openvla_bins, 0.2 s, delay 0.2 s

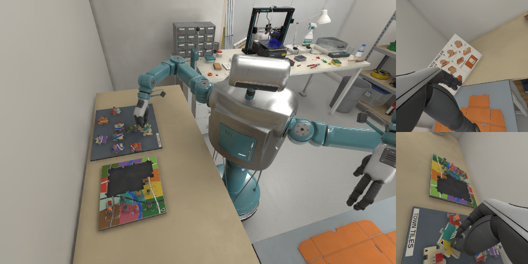R -285 -39 1027, -5 73 68, -36 62 -69, 3, tips 15 33 124, 17 58 126, 7 43 66. L 431 151 536, -5 73 68, 58 -53 62, 96, tips 15 12 123, 21 -106 124, 4 -106 125. Base. Camera 1578, 5 -73 -68

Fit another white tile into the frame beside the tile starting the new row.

131 159 95 126 153 151 0 128 128 128 128 128 128 128 128 128 128 128 128 128 128 128 255 128 128 128 128 128 128 128 128 128 128 128 128
